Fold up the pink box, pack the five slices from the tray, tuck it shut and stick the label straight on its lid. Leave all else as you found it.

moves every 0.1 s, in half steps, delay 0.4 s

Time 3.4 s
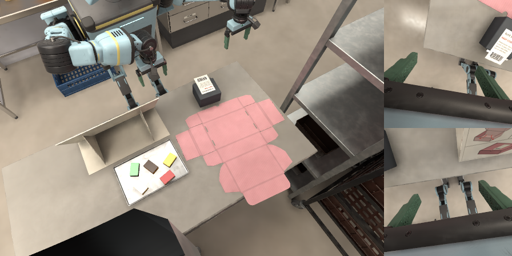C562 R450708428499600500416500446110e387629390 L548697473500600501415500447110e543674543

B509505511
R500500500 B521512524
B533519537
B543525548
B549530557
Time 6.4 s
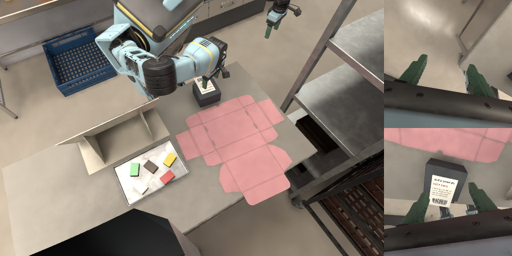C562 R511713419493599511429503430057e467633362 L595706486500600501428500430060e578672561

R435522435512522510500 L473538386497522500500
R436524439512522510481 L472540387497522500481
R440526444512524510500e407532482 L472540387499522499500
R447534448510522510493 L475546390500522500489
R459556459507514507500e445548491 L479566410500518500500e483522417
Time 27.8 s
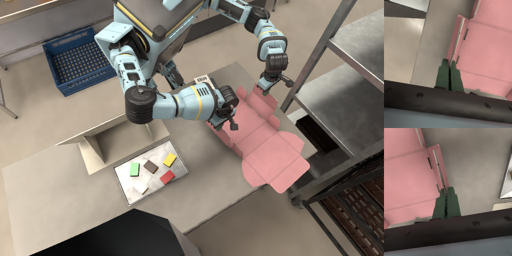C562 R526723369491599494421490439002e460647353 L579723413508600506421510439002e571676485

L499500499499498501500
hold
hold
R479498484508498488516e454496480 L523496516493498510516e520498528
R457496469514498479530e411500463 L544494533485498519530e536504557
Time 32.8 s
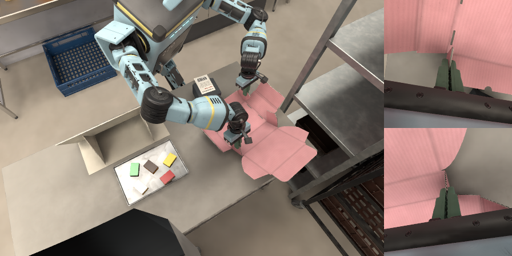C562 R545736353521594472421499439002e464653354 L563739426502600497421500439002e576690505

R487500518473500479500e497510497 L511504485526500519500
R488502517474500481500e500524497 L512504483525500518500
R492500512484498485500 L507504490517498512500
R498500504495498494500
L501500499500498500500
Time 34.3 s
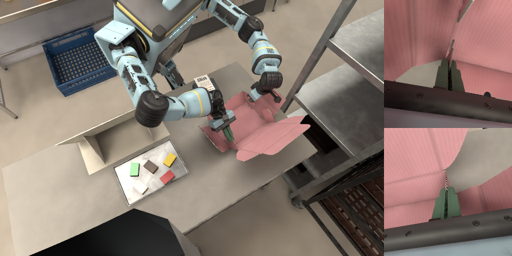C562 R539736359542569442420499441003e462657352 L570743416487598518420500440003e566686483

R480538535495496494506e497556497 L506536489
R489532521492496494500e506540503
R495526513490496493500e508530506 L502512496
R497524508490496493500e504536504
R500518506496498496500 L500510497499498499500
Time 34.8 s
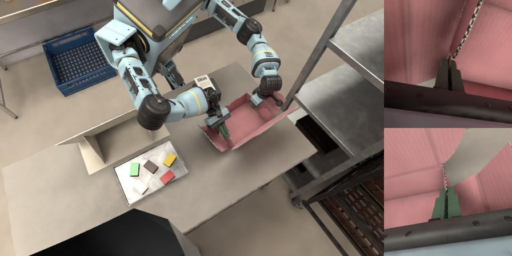C562 R534740366547562437420500440003e463665352 L573749413490599514420500440003e564688481

R501514501
hold
hold
L501502499500500500500
hold
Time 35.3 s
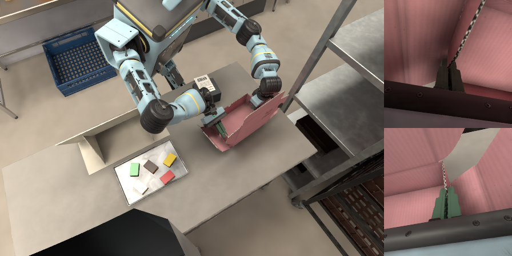C562 R533742367550555433420500440003e464671353 L573749412490599513420500440002e564688481

hold
hold
L501502499500500500500
hold
hold
hold
L501502499500500500519
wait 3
L501492499500498500500
L502456496499496499500
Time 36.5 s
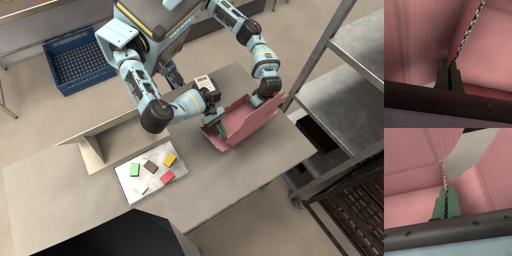C562 R533742367550555433420500440003e464671353 L573749412490599513420500440012e564688481

L505422493
L514410495497500497500
L524418500492500494496
L534436501482500487500
L542454502475500482497
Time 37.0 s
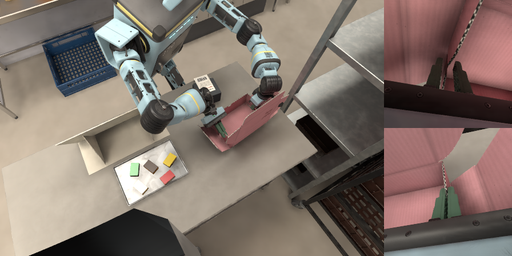C562 R533742367551555433420500440003e464671353 L573741412491599512421500439021e566684481

L547462503473500479500e537486558
L549466506471500478500
L552470512473500476500
L556476519474502475500
L564488534477502472500
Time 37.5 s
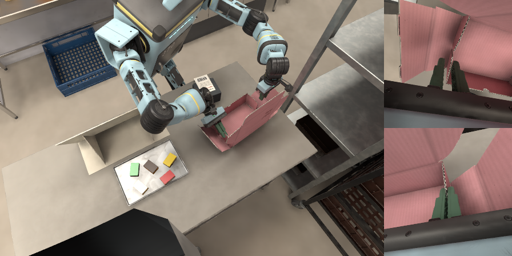C562 R533742367551555433420500440003e464671353 L582724412504600495421500439014e574678491

L569500545478502471497
L567510549481502471500
L559526543484502474500
L537560528491500484500e499528550
L518582513e495530524
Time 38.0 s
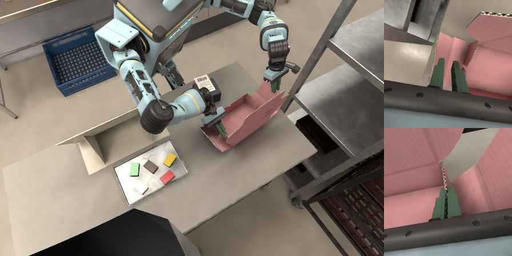C562 R533742367551555433420500440003e464671353 L598719419528592472421505439013e581679511

L507556502
L503522500
hold
hold
hold
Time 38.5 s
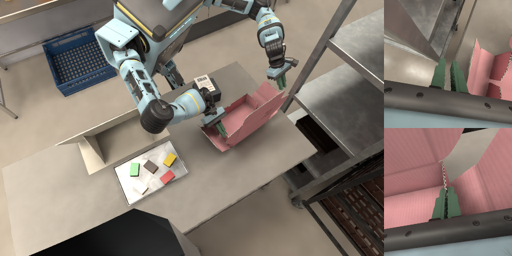C562 R533742367551555433420500440003e464671353 L606732426538585465421510439011e581686523

hold
L501502499
L503502497
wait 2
L496502496499500501500
L474502475494502508500
L451502453489504515511
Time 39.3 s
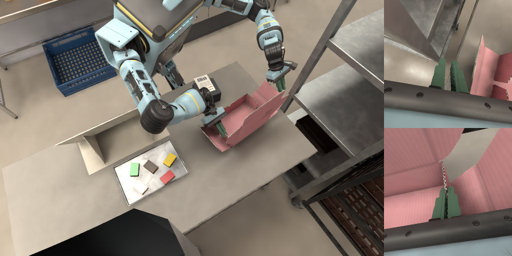C562 R533742367551555433420500440003e464671353 L607732426538585465421510439011e581686522

L444496448484504521500
L449490457481502526516
L460490466478502529500
L467494473476502530515
L471502478478500532500
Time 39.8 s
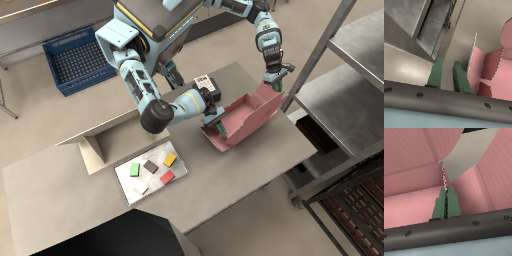C562 R533742367551555433420500440003e464671353 L598732418529586458420498440022e580688519

L471510478479500530510e493522510
L464520470478500529500e490528504
L459526467481500526500
L457522469
L462512470499500501496
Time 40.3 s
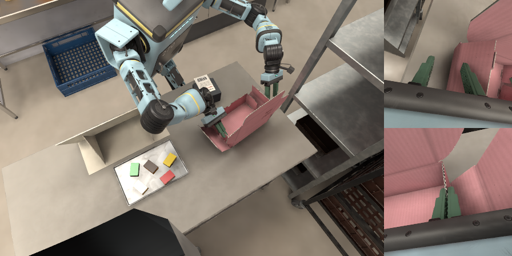C562 R533742367551555433420500440003e464671353 L588731411506580441425464445060e578694520

L462506470506502492500
L466512475515502484496
L477518481519500477500
L490528493519500474497
L500532500521500473500
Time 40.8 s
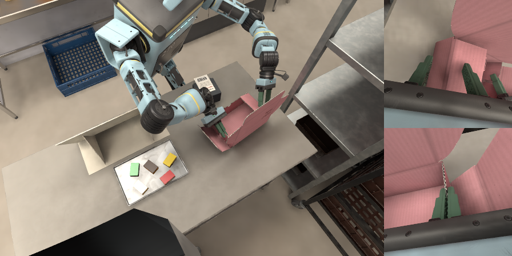C562 R533742368551555433420500440003e464671353 L577734403499576435428455447053e576699516

L503536500522500471495
L506534500522500471500
L507538505522500474494e491492467
L510536505521500473495e491492467
L510534505519500474500e490496468
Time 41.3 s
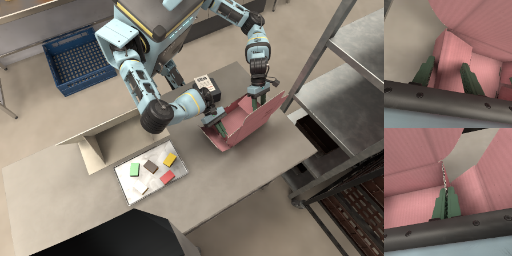C562 R533742367551555433420500440003e464671353 L576740401518584448421481442045e574697507

L507522505512500483500
R500514500501498501500
hold
hold
hold
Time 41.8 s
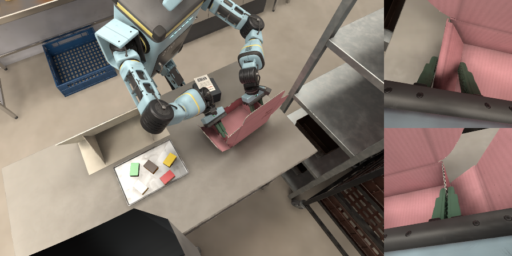C562 R533742367551555433420500440003e464671353 L577748402536585462419508441040e572696499

hold
L510502505501500501500
L517504509500500503479
L517502509497500506500
L512500508495500507464
L511502506497498506500
L501508499499498501500
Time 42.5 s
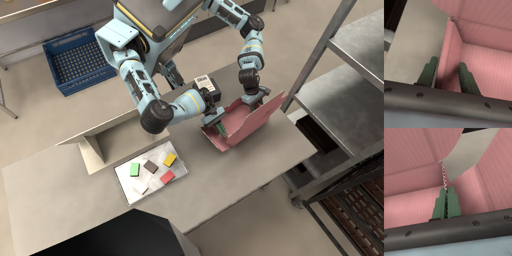C562 R533742368551555434421500439003e464671353 L578748403535586462419507441036e572696500

L500504497500498500500
hold
hold
R497514497 L499512496500498500508
L499520496
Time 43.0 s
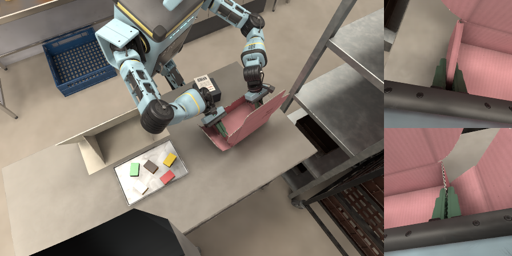C562 R534742368552554434421500438002e464671353 L580748405530586458419500441008e573697504

L499530499
L499538499500500500508
L499544499
L500542497
L500540497
hold
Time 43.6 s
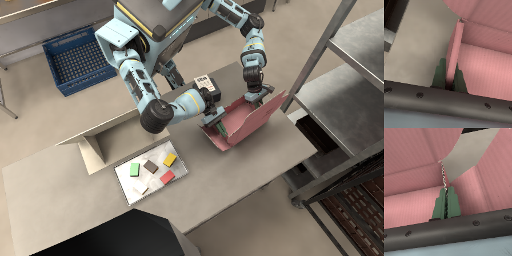C562 R534742368552554434421500438002e464671353 L580750405531585458419500441010e573698504

hold
hold
R503504497500500500500
hold
hold
